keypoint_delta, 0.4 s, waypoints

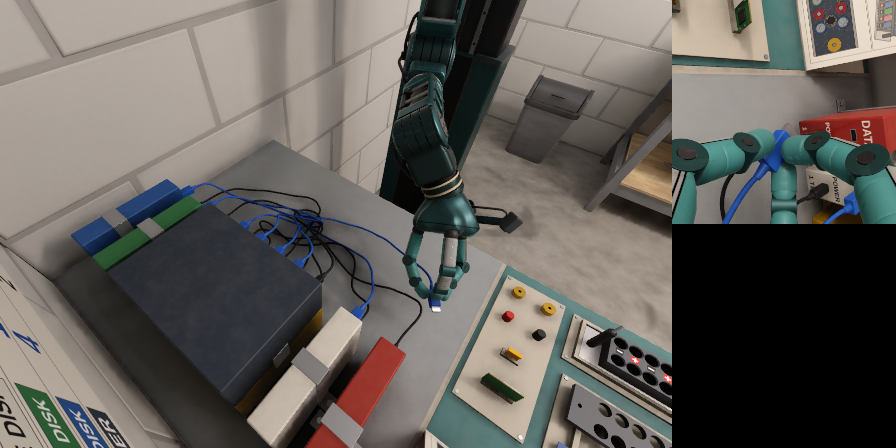R 170 440 234, -10 66 -75, -90 -38 -22, 10, tips 0 -16 152, 6 4 149, -14 8 152. Base. Camera 542, 2 77 64, 100 -3 0

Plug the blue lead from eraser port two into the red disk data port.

R504496453415495518433502540t500506498i501500500m507494496 B500500500
